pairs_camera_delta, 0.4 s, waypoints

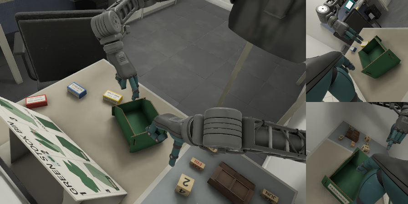R -97 -56 812, -13 67 73, 62 63 -47, 96, tips 15 -12 123, 24 103 125, 6 105 125, -10 40 66. L 19 116 612, -37 71 61, 54 69 -48, 72, tips 15 12 123, 15 -105 124, 6 -43 74, -10 -40 66. Base. Camera 1503, 13 -68 -72

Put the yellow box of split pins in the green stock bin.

R: position x=-31 y=-23 z=+27 rotation rx=+1.8 ry=-10.0 rz=-11.4 grip=-4 thumb thumb_x=+0 thumb_y=+5 thumb_z=+1 index index_x=+0 index_y=-2 index_z=+0 middle middle_x=+0 middle_y=-4 middle_z=+0 ring ring_x=+0 ring_y=+0 ring_z=+0 | L: position x=+0 y=+0 z=+0 grip=-1 thumb thumb_x=+0 thumb_y=+0 thumb_z=+0 index index_x=+0 index_y=+0 index_z=+0 middle middle_x=+0 middle_y=+0 middle_z=+0 ring ring_x=+0 ring_y=+0 ring_z=-1 | base forward=+0 left=+0 turn_left=+0.0
